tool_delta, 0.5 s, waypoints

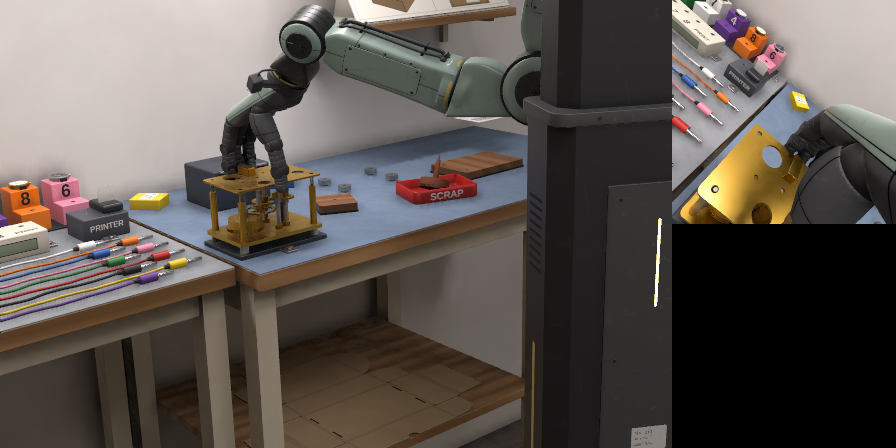R -143 397 1605, 1 100 2, -68 0 73, 100, tips 19 -3 149, 27 117 150, 5 115 150, -16 114 145. Base. Camera 510, -1 29 96, 100 4 0

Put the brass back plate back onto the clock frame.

R498501500500500500485t500533500i499482502m500491500r500495500 B500500500
